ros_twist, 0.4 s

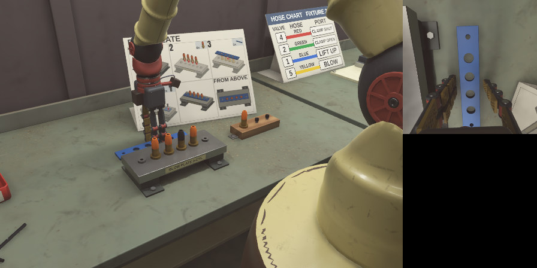R 663 -247 881, 0 0 -100, 94 -34 0, 56. Base. Camera 34 384 1392, 51 -71 -49, -81 -58 0

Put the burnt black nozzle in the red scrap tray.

twist: {linear: {x: 0.000, y: 0.000, z: 0.033}, angular: {x: 0.00, y: -0.01, z: -0.02}}
gripper: {position: 0.042}
cmd_vel: {linear: {x: 0.000, y: 0.000}, angular: {z: 0.000}}
